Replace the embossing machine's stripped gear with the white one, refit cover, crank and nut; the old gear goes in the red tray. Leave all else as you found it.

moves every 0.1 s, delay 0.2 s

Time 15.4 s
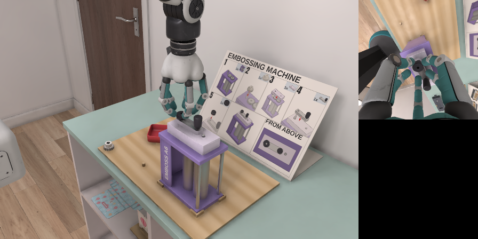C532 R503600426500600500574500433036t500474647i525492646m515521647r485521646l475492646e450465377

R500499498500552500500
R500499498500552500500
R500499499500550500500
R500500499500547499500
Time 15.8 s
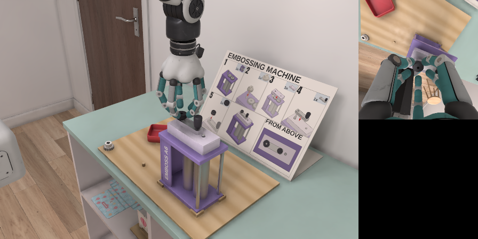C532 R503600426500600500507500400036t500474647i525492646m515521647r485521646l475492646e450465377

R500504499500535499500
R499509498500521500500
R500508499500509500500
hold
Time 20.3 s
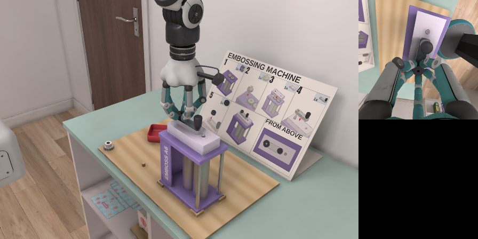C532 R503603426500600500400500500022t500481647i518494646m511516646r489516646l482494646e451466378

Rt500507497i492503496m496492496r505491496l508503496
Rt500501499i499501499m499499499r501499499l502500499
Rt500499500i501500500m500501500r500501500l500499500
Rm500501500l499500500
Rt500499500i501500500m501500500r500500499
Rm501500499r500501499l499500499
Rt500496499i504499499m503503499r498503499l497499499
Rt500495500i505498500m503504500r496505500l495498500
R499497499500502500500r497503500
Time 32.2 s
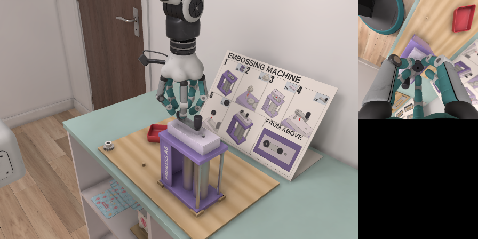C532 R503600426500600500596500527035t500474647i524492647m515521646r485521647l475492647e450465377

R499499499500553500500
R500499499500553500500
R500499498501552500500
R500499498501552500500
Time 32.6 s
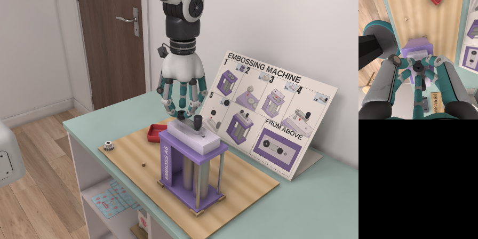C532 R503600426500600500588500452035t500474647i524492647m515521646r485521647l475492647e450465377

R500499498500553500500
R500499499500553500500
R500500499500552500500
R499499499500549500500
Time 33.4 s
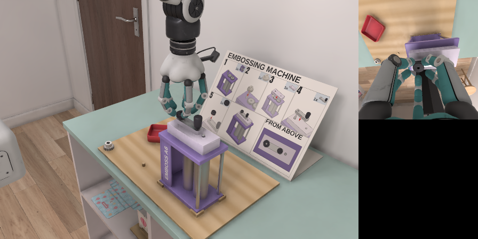C532 R503600426500600500459500409035t500474647i524492647m515521646r485521647l475492647e450465377

hold
hold
hold
hold
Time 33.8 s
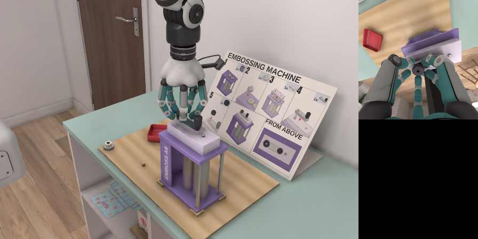C532 R503603426500600500446500416035t500474647i524492647m515521646r485521647l475492647e452466378

hold
R500500499
hold
hold
Rt500501500i499501500
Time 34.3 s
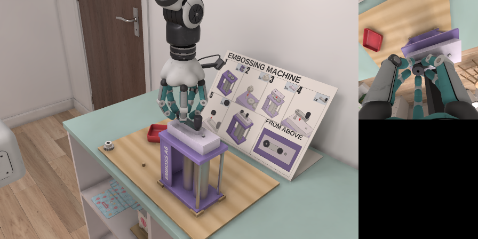C532 R503603426500600500446500416035t500474647i524492647m515521646r485521647l475492647e452466378

Rt500505500i496502500m499498501r502497500l504501500
Rt500506500i495502500m496495501r503496500
R499500499500499499500t500506500i494502500m498496500r503496500l505502500
R499500499500498499500t500506500i494502500m497495500r503495500l505502500
R499499498500497500500t500501500m497495500r503495500l505502500
R500499498500493501500t500502499i497501498m498498499r501498499l502500499
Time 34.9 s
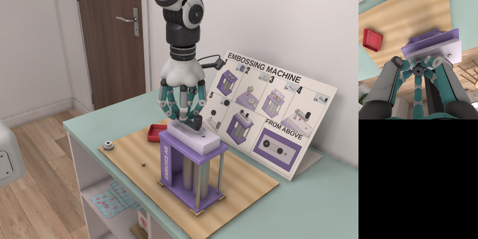C532 R503603426500600500446500416026t500480647i520494647m512518647r487518647l479493647e451467378

R500500498500484500500t500507496i491503495m495493495r505494495l507502496
R500500499500474500500t500511494i486504492m493489492r509490492l512505492
R499499499500461500500t500513493i484505491m492487491r511488491l515506491
R499499498500451500500r510488492
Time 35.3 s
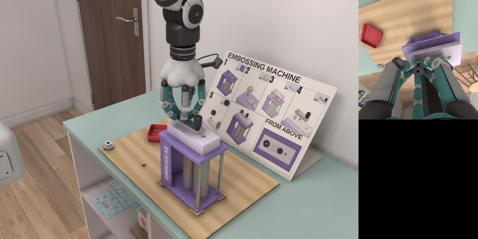C532 R503603426500600500457500410024t500480647i519494647m511516647r487516647l481493647e451467378

R500498498500447500500
R500498498500447500500t500511494
R500498498500447500500
R500498498500446500500
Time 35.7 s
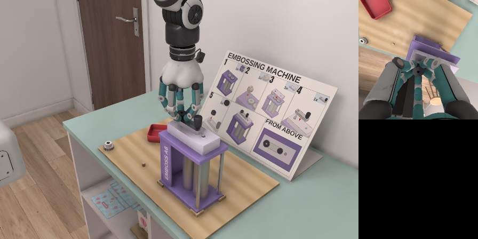C532 R503603426500600500522500402022t500482647i518494647m511516646r489516646l482493646e451467378

R500498498500446500500
R500498498500446500500
R500498498500446500500m493487492l513506493
R500498498500446500500
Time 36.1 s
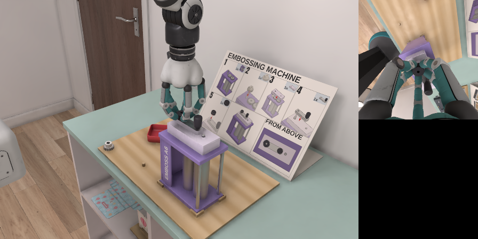C532 R503603426500600500584500446022t500482646i518494647m511516646r489516646l482493646e451466378

R500498498500446500500
R500498499500446500500
R500498499500446500500
R500498499500447500500
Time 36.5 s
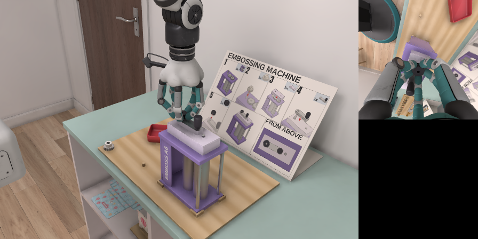C532 R503603426500600500597500523022t500482646i518494647m511516646r489516646l482494646e451466378

R500498499500447500500
R500498499500446500500r508487492
R500498499500446500500
R500498499500446499500
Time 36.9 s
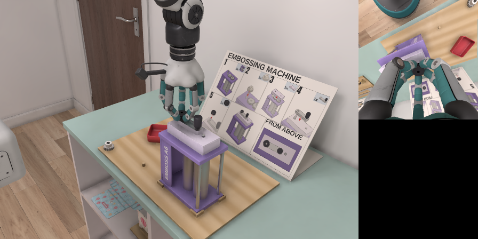C532 R503603426500600500553500585022t500482646i518494647m511516646r489516646l482494646e452467378

R500498499500446499500
R500498499500446500500
R500498499500446500500
R500498499500446500500
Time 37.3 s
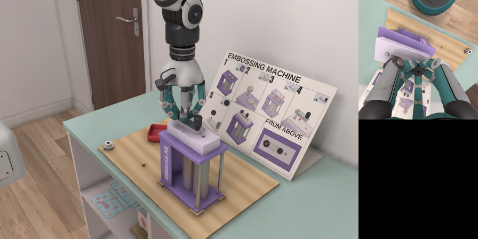C532 R503603426500600500477500597022t500482646i518494647m511516646r488516646l482494646e451466378

R500498499500446500500
R500498499500447500500
R499498499500454500500
R499498499500464500500
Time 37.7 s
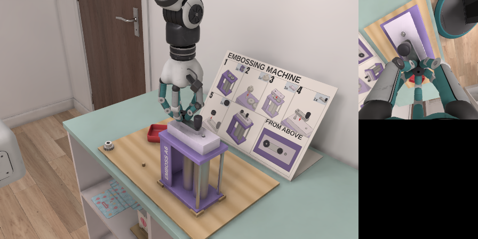C532 R503603426500600500414500551022t500482646i518494647m511516646r488516646l482494646e452467378

R499498499501479500500
R499498499501492500500
hold
hold
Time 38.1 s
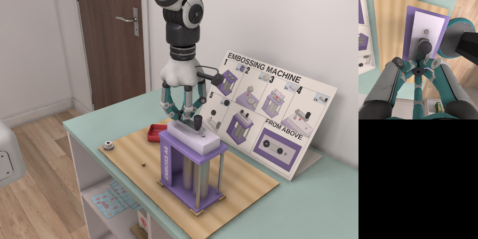C532 R503603426500600500400500501022t500482646i518494647m511516646r488516646l482494646e451467378

Rt500507497i491504495m496492496r505492496l508504496
Rt500501499i498501499m499498499r501499499l501501499
Rt500499500i501500500m500501500r500501500l499500500
Rm500501500r500501500
Rt500500499m500501500r499501500l499500500
Rt500499499i500500499m501501499
Rt500496499i503499499m502503499r498503499l496499499
R500498498500501500500t500494500i506498499m503504500r497503500l495499500
R500494498500505500500l496499500
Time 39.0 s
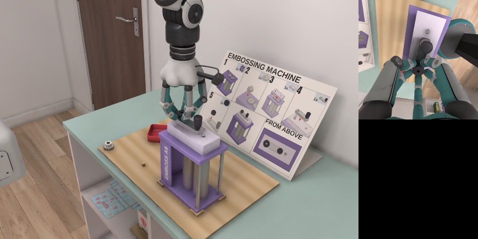C532 R503603426500600500400500500027t500479646i520493647m512518646r487518647l479493647e451466378

R500490499500512500500t500498500i503499500
R500492499500525500500
R500496499500538500500r500501500
R500499498500547500500
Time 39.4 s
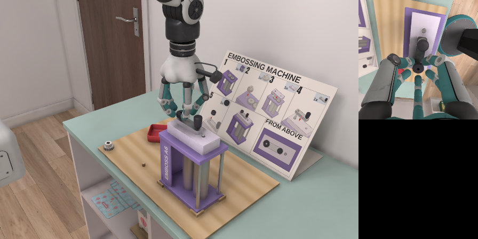C532 R503600426500600500401500513036t500474646i525492646m515521647r485520647l475492646e451465377

R500499499500551500500
R500500498500552500500
R500499499500552500500
R499499498500552500500
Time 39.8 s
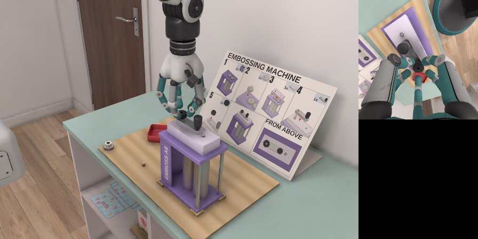C532 R503600426500600500432500573036t500474646i525492646m515521647r485521647l475492646e450465377

R499499499500552500500
R500499499500553500500
R500499499500553500500
R500500498501552500500
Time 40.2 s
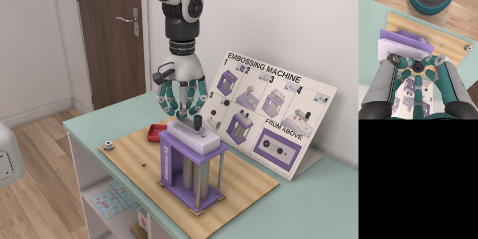C532 R503600426500600500502500600036t500474646i525492646m515521647r485521647l475492646e450465377

R500500498501552500500
R500499498500553500500
R500499499500553500500
R500499499500552500500
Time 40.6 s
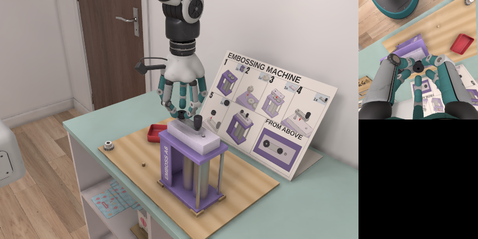C532 R503600426500600500571500570036t500474646i525492646m515521647r485521647l475492646e450465377

R500499499500552500500
R500499498501553500500
R499499498501553500500
R500499498500552500500
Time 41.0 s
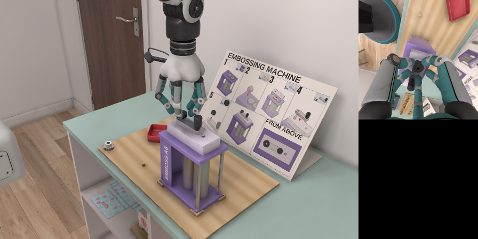C532 R503600426500600500600500500036t500474646i525492646m515521647r485521647l475492646e450465377

R500499499500552500500
R500499499500553500500
R499499499500553500500
R500499499500552500500
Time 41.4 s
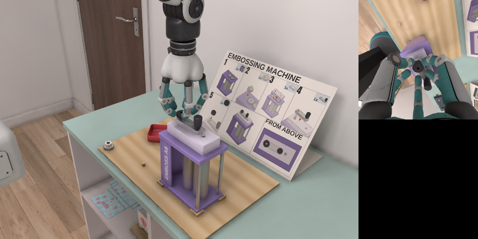C532 R503600426500600500572500430036t500474646i525492646m515521647r485521647l475492646e450465377

R500499499500552500500
R500499498500552500500
R499499498500550499500
R500500499500544499500
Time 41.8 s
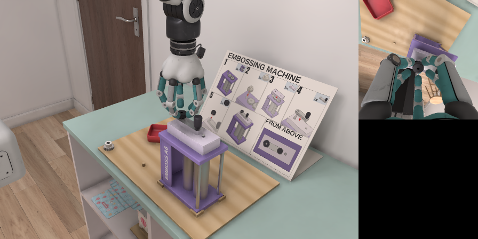C532 R503600426500600500503500400036t500474646i525492646m515521647r485521647l475492646e450465377

R500505499501531500500
R500509499501518500500
R500507498500508500500
hold
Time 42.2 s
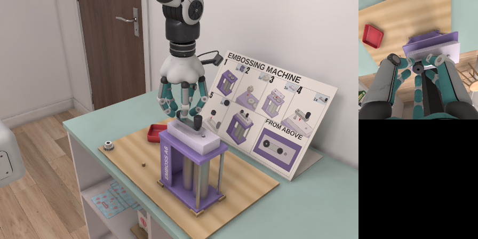C532 R503602426500600500450500414036t500474646i525492646m515521647r485521647l475492646e451466377

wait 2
Rt500502500i498501500m498497500r502497500l503501500
Rt500506500i494502500m496494500r503496500l506502500
R499499499500499500500t500509500i491503500m497496500l509503500
R499499499500498500500t500504500i496502500m497495500r503496500l505501500
